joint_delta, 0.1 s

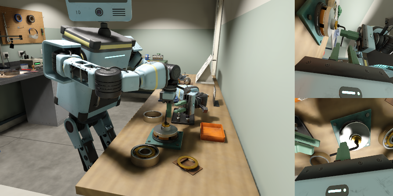R joints 100 17 -85 90 -99 93 58, 485 -38 113, 1 0 -100, 26 -97 1, 0. L joints 66 25 -54 65 -39 80 -4, 491 47 121, -33 -94 0, 0 0 100, 26. Torso joints 469. Base. Camera 850 -875 478, -48 83 -30, 86 50 0

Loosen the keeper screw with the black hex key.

R490571502612503505541500 L500499500499500500500500 B500500500
